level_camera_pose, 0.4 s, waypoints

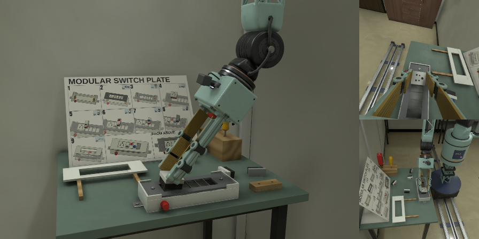R -12 260 715, -58 80 -15, -33 -7 94, 49. Camera 344, 0 20 98, 100 -1 0
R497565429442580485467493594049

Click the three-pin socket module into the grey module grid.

R495567428455588484466500594038
